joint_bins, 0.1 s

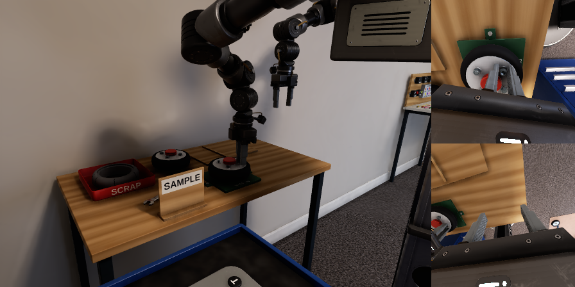R joints 95 44 -116 118 -68 -7 -3, 440 -299 1067, 0 0 -100, -26 -96 0, 70. L joints 71 0 -111 83 -67 -17 53, 430 16 914, 0 0 -100, -86 51 0, 19. Torso joints 945. Base. Camera -46 770 1255, 59 -75 -30, -79 -62 1

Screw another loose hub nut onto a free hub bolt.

128 128 128 128 128 128 128 163 132 126 121 130 134 131 91 22 128 128 128 128
